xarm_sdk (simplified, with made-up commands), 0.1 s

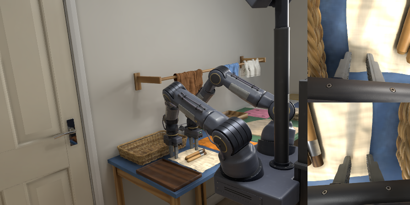R 569 -152 16, 0 0 -100, 100 -3 0, 28. L 576 15 17, 0 0 -100, -100 3 0, 27. Base. Camera -471 996 631, 75 -63 -20, -65 -76 -9
right.set_servo_cartesian([569.0, -151.5, 15.9, 180.0, 0.0, 88.3])
right.set_gripper_position(220)
left.set_servo_cartesian([576.3, 15.1, 16.7, 180.0, 0.1, -91.8])
left.set_gripper_position(212)
base.move(0.0, 0.0, 0.0)

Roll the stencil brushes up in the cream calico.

right.set_servo_cartesian([568.9, -150.7, 13.1, 180.0, 0.0, 88.3])
left.set_servo_cartesian([576.3, 14.9, 13.8, 180.0, 0.1, -91.8])
base.move(0.1, -0.2, 0.0)
